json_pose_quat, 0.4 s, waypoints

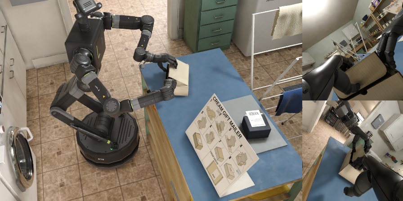R 526 -195 80, 5 34 -94, -2 94 33, 69, tips 15 5 124, 21 90 125, 5 88 125, -12 90 121, -27 92 108. L 534 -37 122, 60 0 -80, -80 0 -60, 51, tips 14 -14 125, 21 -79 125, 4 -80 125, -12 -78 121, -27 -77 109. Base. Camera 622 -1512 1412, -10 67 -73, 99 11 -4
{"right": {"position": [0.526, -0.195, 0.080], "rotation": [0.024, -0.005, 0.985, 0.170], "gripper": 0.069, "thumb": [0.015, 0.005, 0.124], "index": [0.021, 0.090, 0.125], "middle": [0.005, 0.088, 0.125], "ring": [-0.012, 0.090, 0.121], "little": [-0.027, 0.092, 0.108]}, "left": {"position": [0.534, -0.037, 0.122], "rotation": [0.223, -0.673, 0.669, -0.222], "gripper": 0.051, "thumb": [0.014, -0.014, 0.125], "index": [0.021, -0.079, 0.125], "middle": [0.004, -0.080, 0.125], "ring": [-0.012, -0.078, 0.121], "little": [-0.027, -0.077, 0.109]}, "base": [0.000, 0.000, 0.000]}

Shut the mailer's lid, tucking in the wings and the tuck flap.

{"right": {"position": [0.525, -0.194, 0.077], "rotation": [0.026, -0.006, 0.986, 0.164], "index": [0.022, 0.088, 0.125], "middle": [0.004, 0.091, 0.126]}, "left": {"position": [0.519, -0.037, 0.110], "rotation": [0.149, -0.696, 0.686, -0.150], "gripper": 0.054, "thumb": [0.014, -0.011, 0.125], "index": [0.021, -0.080, 0.125], "middle": [0.004, -0.081, 0.125], "ring": [-0.012, -0.080, 0.121], "little": [-0.027, -0.081, 0.109]}}
